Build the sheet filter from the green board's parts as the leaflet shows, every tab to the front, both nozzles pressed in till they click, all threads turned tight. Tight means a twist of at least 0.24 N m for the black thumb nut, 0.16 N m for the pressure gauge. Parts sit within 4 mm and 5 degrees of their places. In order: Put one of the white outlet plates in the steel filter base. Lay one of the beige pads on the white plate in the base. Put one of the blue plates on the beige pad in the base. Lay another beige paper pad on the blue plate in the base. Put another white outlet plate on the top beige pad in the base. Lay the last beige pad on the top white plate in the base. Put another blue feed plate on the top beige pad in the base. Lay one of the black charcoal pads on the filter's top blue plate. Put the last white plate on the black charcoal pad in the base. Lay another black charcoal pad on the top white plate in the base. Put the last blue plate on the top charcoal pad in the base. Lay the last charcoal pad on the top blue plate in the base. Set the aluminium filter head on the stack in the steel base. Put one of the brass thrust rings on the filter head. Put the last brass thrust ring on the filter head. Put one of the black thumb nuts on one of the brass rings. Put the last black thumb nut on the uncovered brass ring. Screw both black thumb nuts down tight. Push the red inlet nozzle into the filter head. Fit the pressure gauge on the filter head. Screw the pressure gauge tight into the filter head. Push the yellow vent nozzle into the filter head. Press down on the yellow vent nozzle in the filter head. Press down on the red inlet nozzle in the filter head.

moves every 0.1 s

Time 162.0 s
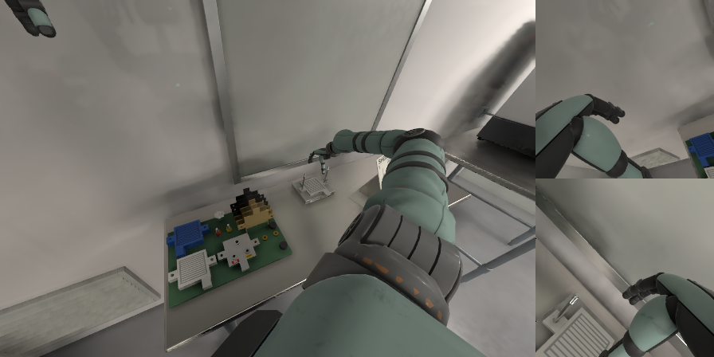C540 R557627420494600496452501588081t513487602i518581605m504582605e584553338 L436500319500600500572500431081t513510603i518411604m503410605e431489238 E454541

R470478477488475498500t500510503i500490500m500487501
R467486475488472498500t500513502i500488500m500488500
R467491475489471498500t500513501i500487500m500488500
R467493476490470499500t500511500i500488500m500488500
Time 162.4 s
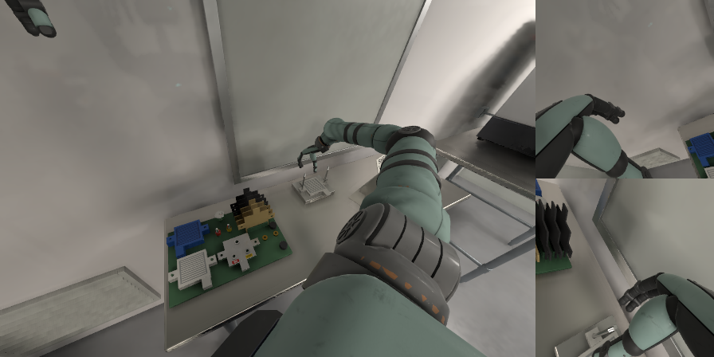C540 R543622410504598478421516559054t513501605i518567605m504568605e581553340 L436500319500600500572500431081t513510603i518411604m503410605e431489238 E454541

R467494476491470500500t500508499i500488500m500488500
R468496475491470500500t500510500i500488500m500488500
R469497475492470500500t500511500i500495500m500495500
R469498476494469501500t500511500i500495500m500495500
